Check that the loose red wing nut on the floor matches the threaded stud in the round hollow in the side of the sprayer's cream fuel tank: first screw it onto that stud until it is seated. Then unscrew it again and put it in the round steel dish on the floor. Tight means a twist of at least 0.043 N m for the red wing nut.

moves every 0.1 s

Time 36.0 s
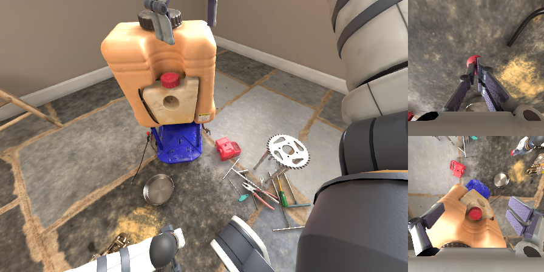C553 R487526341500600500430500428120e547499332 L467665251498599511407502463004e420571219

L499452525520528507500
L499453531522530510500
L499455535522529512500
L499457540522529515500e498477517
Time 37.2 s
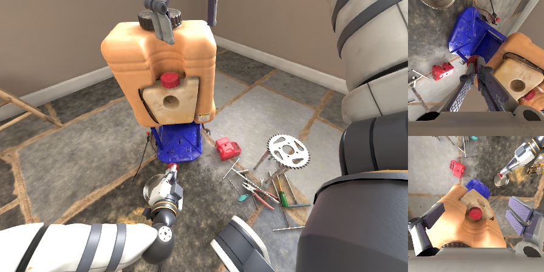C553 R487526341500600500430500428120e547499332 L465618301491547588444424534004e422545240

L498468549521513530500
L499468548520511531500e522497515
L499468546520508531500e515508507
L499471540518505528500e509515501
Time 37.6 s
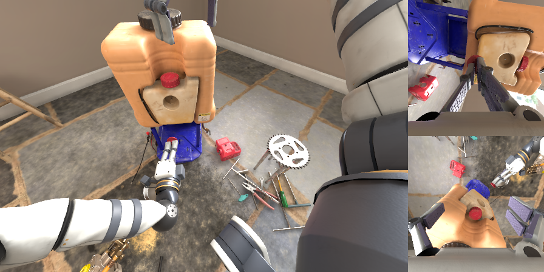C553 R487526341500600500430500428120e547499332 L465605321490516598486402515004e430543246

L498474533515503524500e506516499
L498480523511502518500e505508500
L498486515508501512500e506504502
L499492507504500507500
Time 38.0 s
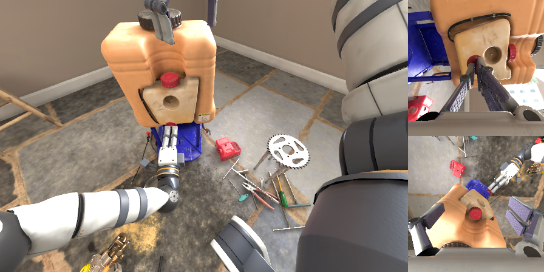C553 R487526341500600500430500428120e547499332 L464598330491500600509400501004e433547247

hold
hold
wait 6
L500495504500500498500
L501488508501500497500
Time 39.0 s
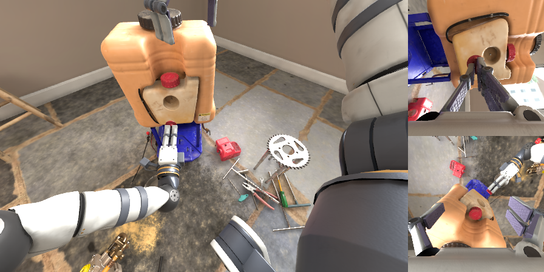C553 R487526341500600500430500428120e547499332 L464597330490500600510400501004e433546247

L502481513501500495500
L502478518501500494500
L501478524500499493500e501492503
L501480528500499494500e500501500
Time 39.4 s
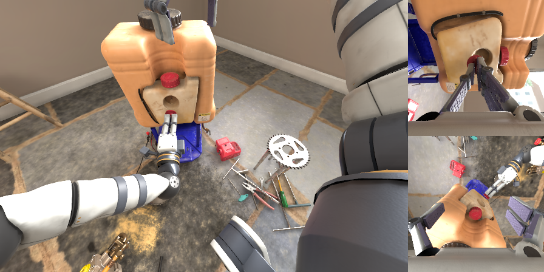C553 R487526341500600500430500428120e547499332 L465589337490499599502400500004e434542248

L499487528500500496500e504505501
L498494525e508504503
L498497519e508505503
L499500513500500500500e506506501
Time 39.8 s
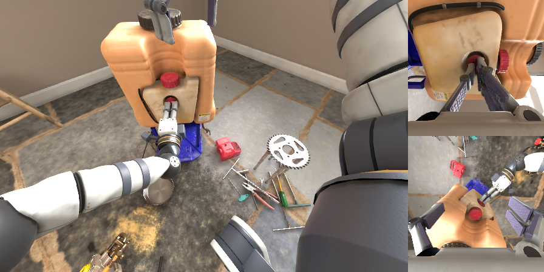C553 R487526341500600500430500428120e547499332 L464585348489499599498400499004e436544249

L499501509e503507499
L499500507e502507499
L499500505e501505499
L500500503
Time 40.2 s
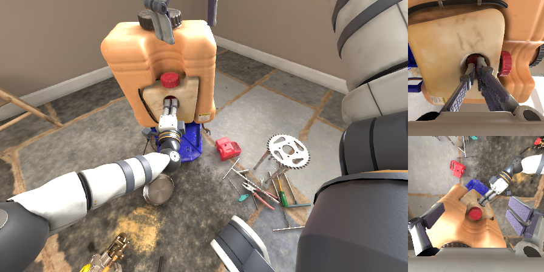C553 R487526341500600500430500428120e547499332 L464585351489500599498400499005e437547249

L500500502
hold
hold
L500500502499500507500
L500500501499500513500
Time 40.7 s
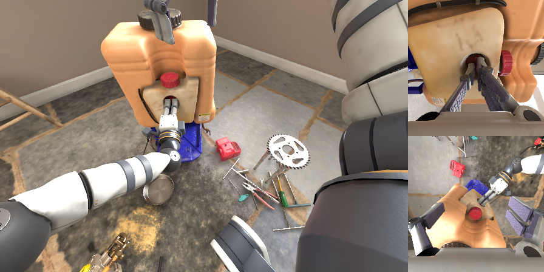C553 R487526341500600500430500428120e547499332 L464585351489499599504400500004e438546249

L500500501498500516500
L500500501498500515500
L500500500499500510500
L500500499
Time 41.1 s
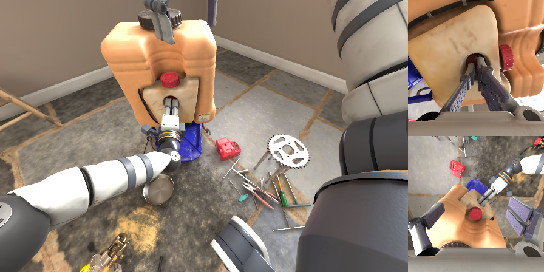C553 R487526341500600500430500428120e547499332 L464585351489500599521402502004e439544250

L500500498
hold
hold
L500500498500500500514
L500500498500500500506
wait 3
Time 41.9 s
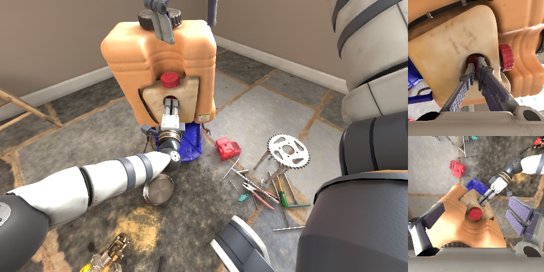C553 R487526341500600500430500428120e547499332 L464585351490500599521402502011e439544250

hold
hold
L499502498495500499500
L498504497492500495488
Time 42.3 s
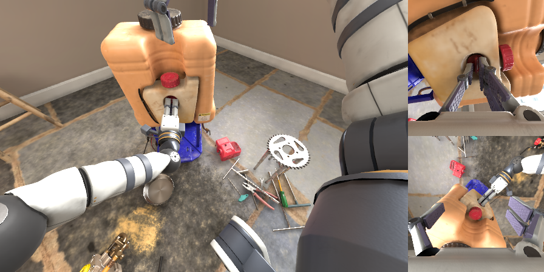C553 R487526341500600500430500428120e547499332 L464586350489502599520402504012e438543250

L499502498495499476500
L502502500501497455500e489520489
L503500500505495443500
L501499499507494441500
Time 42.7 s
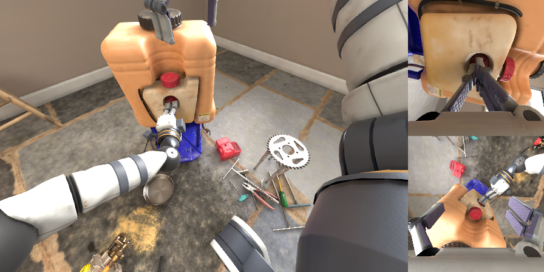C553 R487526341500600500430500428120e547499332 L464586350489509599468405505000e434548247

L502498499507495440500
L502499500507495440500e499531485
L501498500507495440500
L500498500506495440500
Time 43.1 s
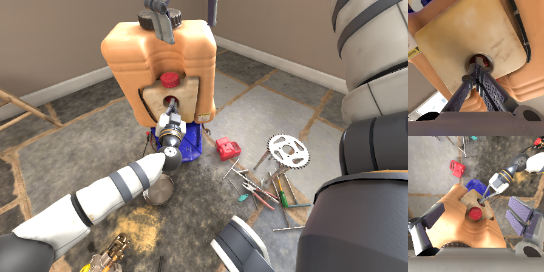C553 R487526341500600500430500428120e547499332 L465585350489509599408462493000e433559241

L500497500507495441500e508529484
L500497500507495441500
L499498499507494441500
L499498500506495441500e517527485
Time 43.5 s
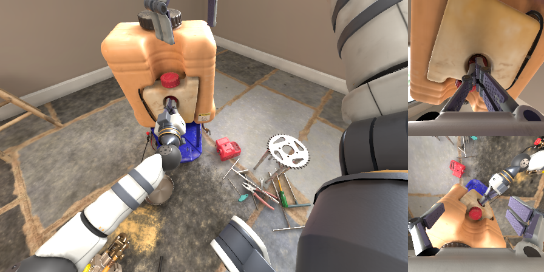C553 R487526341500600500430500428120e547499332 L465584350489509599411544486000e437570235

L499498500507495440500
L498498500507495440500
L498499500507494441500
L497499500506495445500e527519490
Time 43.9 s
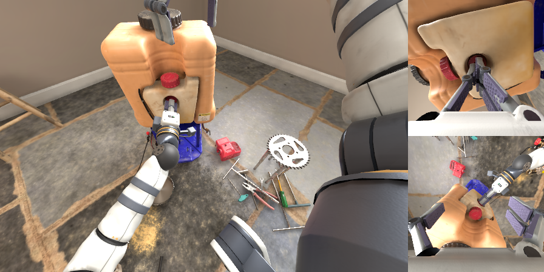C553 R487526341500600500430500428120e547499332 L464584350489510599476596488000e445580230

L498500502504496464500
L499500504502499489500
L502499504499502521500
L503500503496504544500
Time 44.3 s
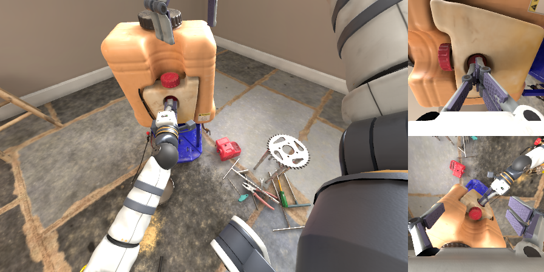C553 R487526341500600500430500428120e547499332 L463584351489509599498600491000e449582229

L504500503494505556500
L503501503494506558500e477478514
L503502503493507559500
L502503503493506559500
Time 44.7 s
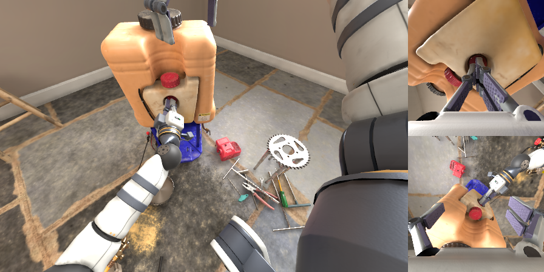C553 R487526341500600500430500428120e547499332 L465584350488508599428568486000e440574234

L501503503493506560500e485473515
L500504503493506559500
L499503503493506559500
L498503503493505559500
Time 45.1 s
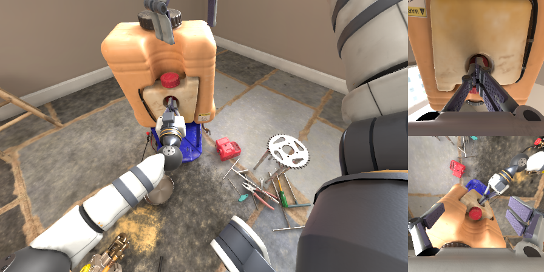C553 R487526341500600500430500428120e547499332 L465585350489508599401493489000e435564239

L497503503493505559500e496472515
L497502503493505559500
L497502503493505558500
L497501503494505559500e504471514
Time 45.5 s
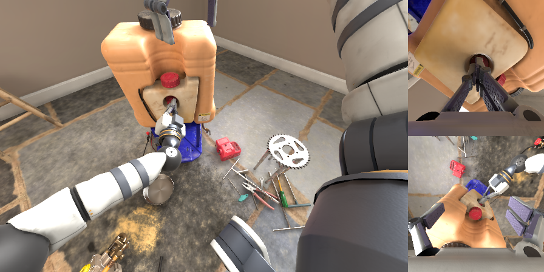C553 R487526341500600500430500428120e547499332 L465586350489508599436423499000e434553245

L496500503494505559500
L497500503494505556500
L497499503496503537500
L499499503498501516500
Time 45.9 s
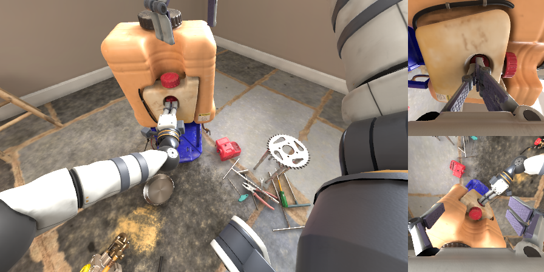C553 R487526341500600500430500428120e547499332 L464587350490508599500400508000e436543249

hold
hold
L500499500
L500499499501500497500
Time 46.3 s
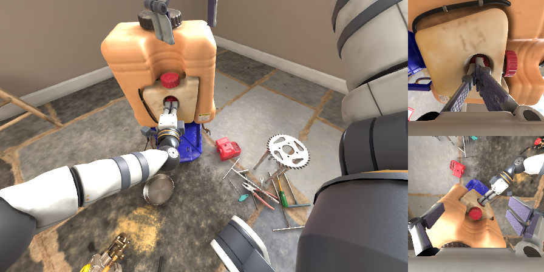C553 R487526341500600500430500428120e547499332 L464587350489509599503400509000e436542250

L500499499503499478500e492513493
L501499499505497457500
L501499499506495445500
L502499499506495442500e495529485
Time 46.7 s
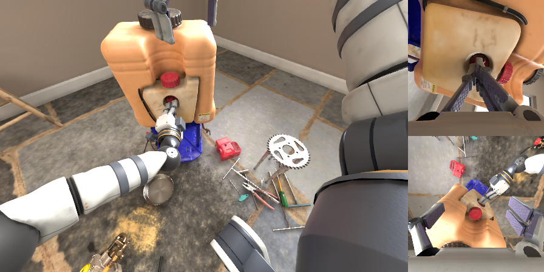C553 R487526341500600500430500428120e547499332 L464586350489508599454411502000e434549246

L501498499506495441500
L501498499506495441500
L501498500507495442500e503530485
L500498500507495442500
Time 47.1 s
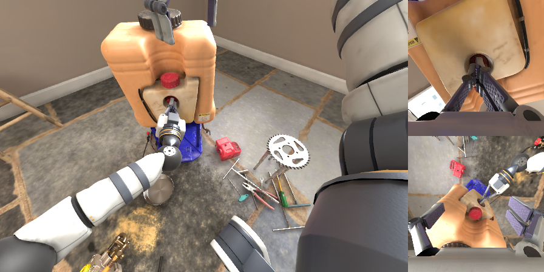C553 R487526341500600500430500428120e547499332 L465585350489509599404475492000e434561240

L499498500506495442500
L499497500506495442500e512527485
L499497500507494442500
L498498500507494442500
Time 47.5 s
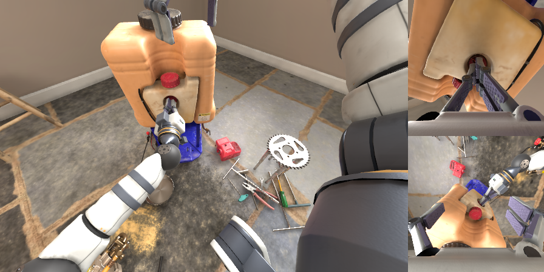C553 R487526341500600500430500428120e547499332 L465584350489510599417554485000e438572235

L499498500507495442500
L498499500507495442500e523523487
L498499500506495442500
L497500500506495446500
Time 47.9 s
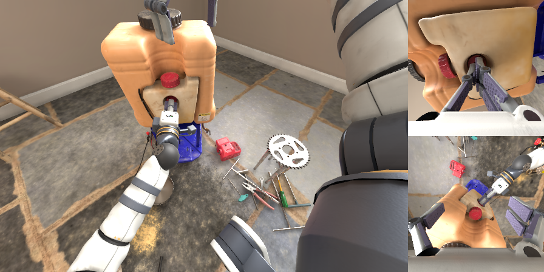C553 R487526341500600500430500428120e547499332 L464584350489510599486598489000e446580230

L498499502504496465500
L499500503502498490500
L501499504498502521500e495495505
L503499503496504545500
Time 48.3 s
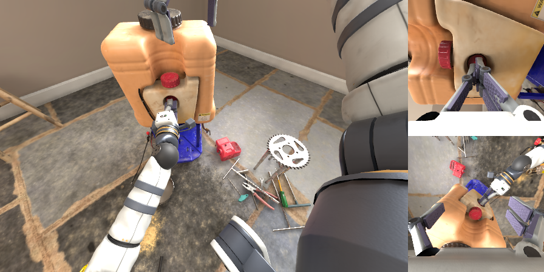C553 R487526341500600500430500428120e547499332 L463584351489510599506599491000e450582229

L503500503494506558500
L503501503494506561500
L502502503494506561500
L502502503494506561500e483475515
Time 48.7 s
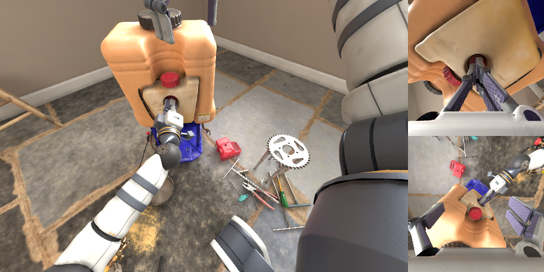C553 R487526341500600500430500428120e547499332 L464584351488508599432572486000e440574234

L501502503493506560500
L501503502493506560500
L500503502493506560500e490472515
L499503502493505561500
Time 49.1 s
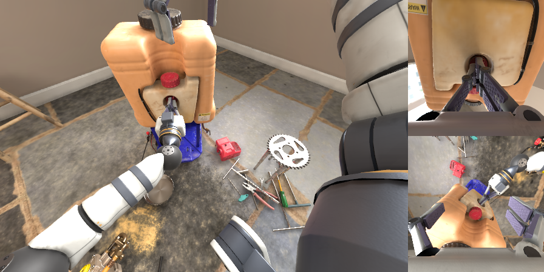C553 R487526341500600500430500428120e547499332 L465585351489508599401498489000e435564239

L498502502493505561500
L498502502494505561500e499471515
L497502503494506561500
L497501503494505560500
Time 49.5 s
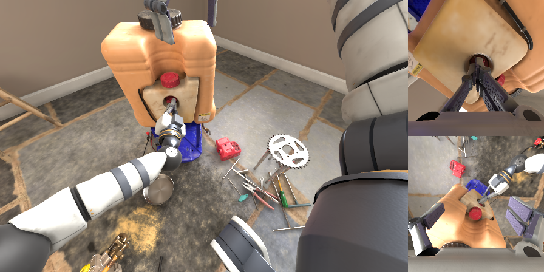C553 R487526341500600500430500428120e547499332 L464586351489508599435424499000e434553245

L497501502493505560500e506471514
L497500502494505558500
L498500500496503538500
L499499498498501516500
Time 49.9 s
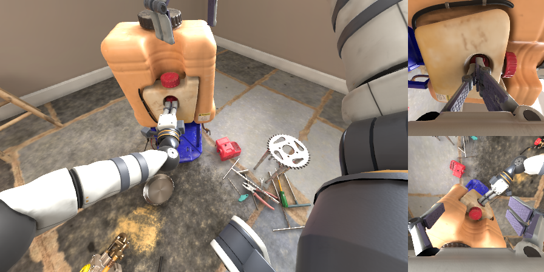C553 R487526341500600500430500428120e547499332 L464586350490508599500400508000e436543249

hold
hold
hold
L500500500502498478500
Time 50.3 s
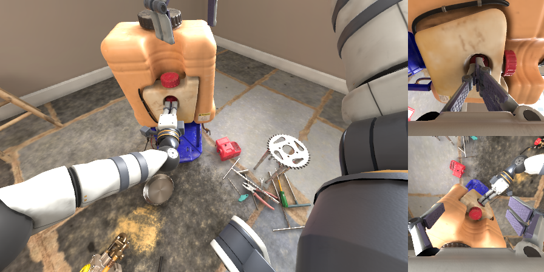C553 R487526341500600500430500428120e547499332 L464586350489508599504400509000e436542250

L501500500505496455500e492523489
L502500500506495443500
L502499500506495442500
L502498499507495442500e497530485
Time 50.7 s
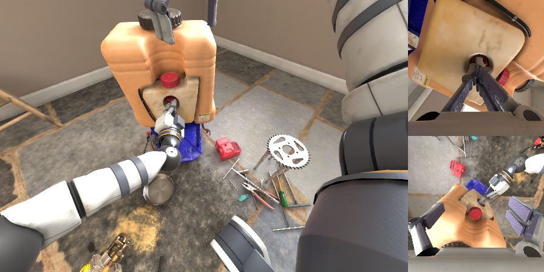C553 R487526341500600500430500428120e547499332 L464586350489509599438422500000e433551245

L501498499507495442500
L501498500507495443500
L500497500507495442500e505528485
L500497500506495442500
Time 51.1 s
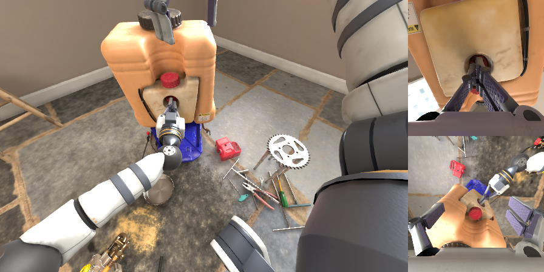C553 R487526341500600500430500428120e547499332 L465585350489509599401493489000e434563239

L499497500506495443500
L499498500507495443500e514527485
L498498500507495443500
L498498500507495442500
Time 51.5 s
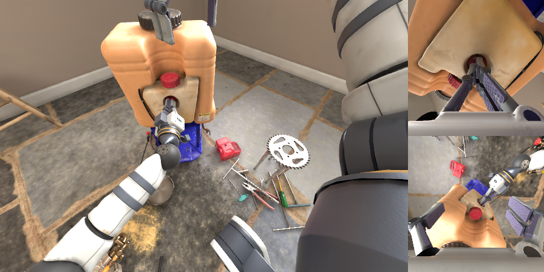C553 R487526341500600500430500428120e547499332 L464584350489510599428568485000e439573234

L498498500506495446500e521523488
L499500502504496465500
L499500503501499490500
L501500503499502521500
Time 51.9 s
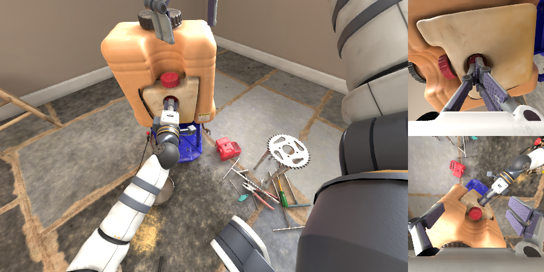C553 R487526341500600500430500428120e547499332 L464584351489510599472595487000e445579231

L502500503496504543500
L503501503495505555500
L502502503494506558500e484476514
L501503503493506558500
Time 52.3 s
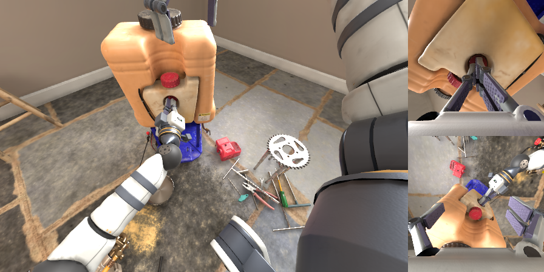C553 R487526341500600500430500428120e547499332 L465584351488508599418556486000e439572235

L500503503493505558500
L500504503493505558500
L499504503493505558500e493472514
L498503503493505558500e496473514
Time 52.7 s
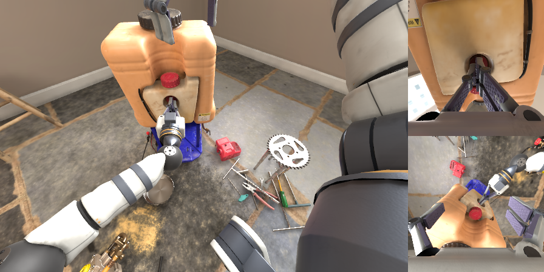C553 R487526341500600500430500428120e547499332 L465585351489507599403479490000e434561241

L497503503493505558500
L496502503493505559500
L496501503493505558500e503472514
L496501503494504558500e506473513
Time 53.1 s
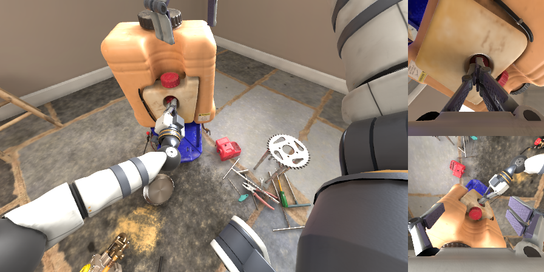C553 R487526341500600500430500428120e547499332 L464586351490508599446416501000e434551246

L496500502494504554500e507475512
L497500500496503536500
L498499498498501516500
hold
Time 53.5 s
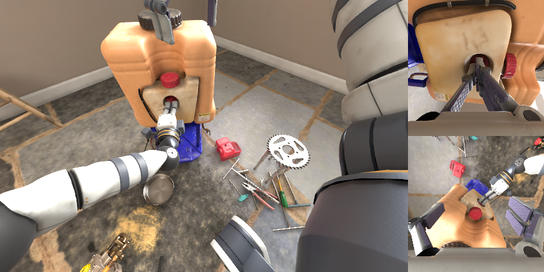C553 R487526341500600500430500428120e547499332 L464586350490508599494400508000e435544249

L499500499
hold
hold
L501500500502498478500
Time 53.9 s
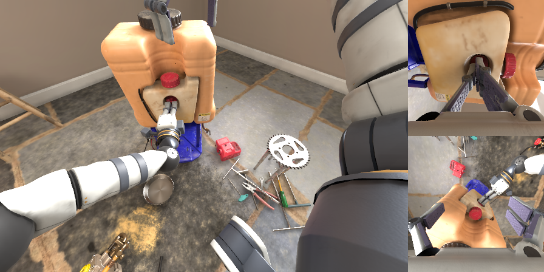C553 R487526341500600500430500428120e547499332 L464586350489508599493401508000e435544249

L502499500505496455500
L502499500506495443500
L502498499506495443500e495529486
L502498499506495443500
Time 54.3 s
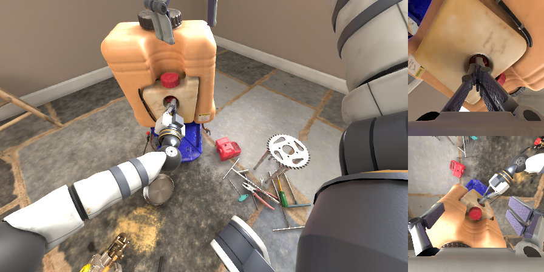C553 R487526341500600500430500428120e547499332 L465586350488509599424435497000e433553245

L501498500507495444500
L501498500507495444500
L500497500506495444500e505528485
L500497500506495444500
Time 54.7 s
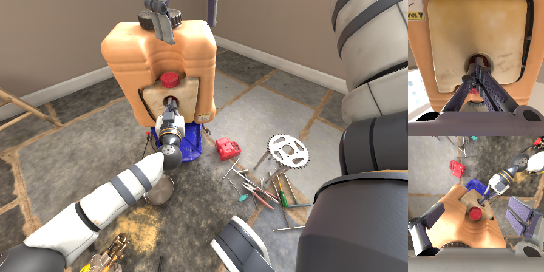C553 R487526341500600500430500428120e547499332 L465585350488510599401509487000e434563239

L499498500507495443500
L499498500507495443500
L498498500507495443500e517526486
L498498500506495444500
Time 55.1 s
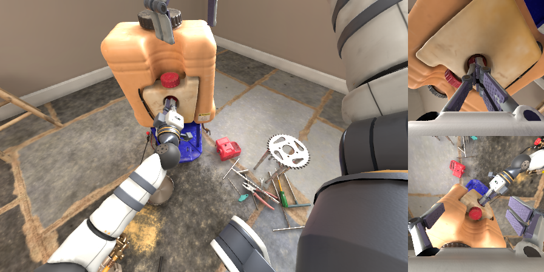C553 R487526341500600500430500428120e547499332 L464584350489510599441579485000e439574234

L498499500506495444500
L498499500507495444500e526521488
L498500500506495447500
L498500502504496466500
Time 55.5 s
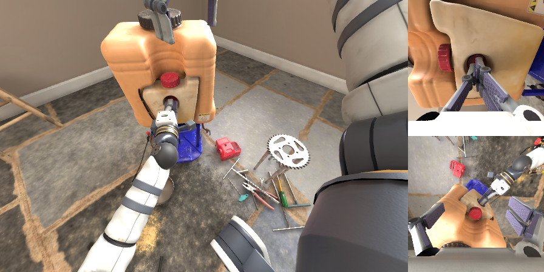C553 R487526341500600500430500428120e547499332 L463584351490510599512599491000e448582229

L499499504502498490500
L501499503499502520500
L502499503496504544500e482486509
L503500503494505556500
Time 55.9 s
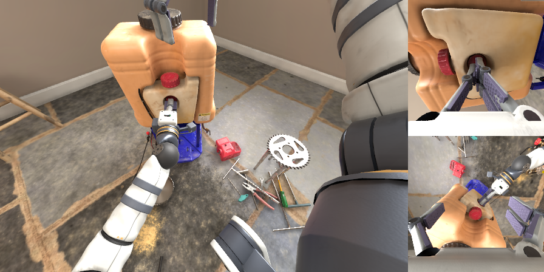C553 R487526341500600500430500428120e547499332 L464584351488509599478597488000e447580230

L503501503494506559500
L503502503494506559500e479476514
L502502503493506559500
L501503502493506559500e485474515
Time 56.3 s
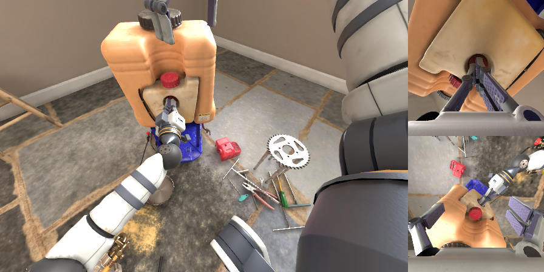C553 R487526341500600500430500428120e547499332 L465584351488508599414550486000e439572235

L500503502493506559500
L500503502493505558500
L499503502493505559500e493473515
L498503502493505559500
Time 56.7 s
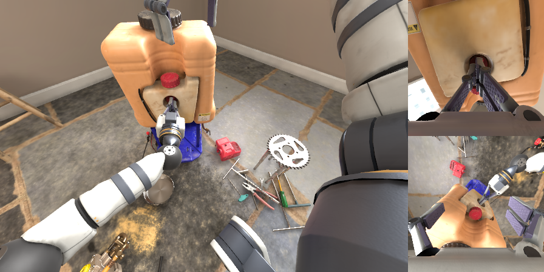C553 R487526341500600500430500428120e547499332 L465585351489508599404472492000e434561241

L497503502494505560500
L497502502494505560500
L497501502494505559500e504473514
L497501502493505559500
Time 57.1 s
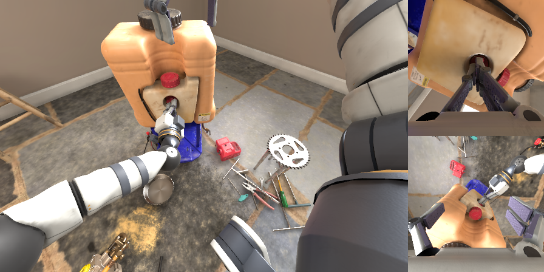C553 R487526341500600500430500428120e547499332 L464586351489508599455411502000e434550246

L496500502494504556500
L497500502496503537500
L498500503498501516500
hold
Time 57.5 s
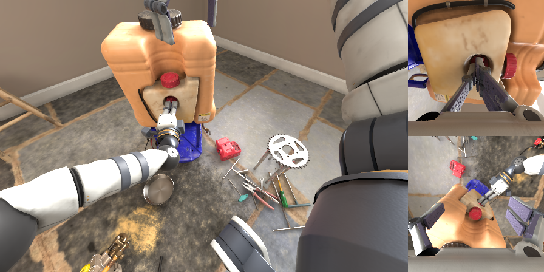C553 R487526341500600500430500428120e547499332 L464586351489508599495400508000e436543250

hold
L499499500
L500499498501500498500
L501499498503498479500e494512494
L501500499504496458500
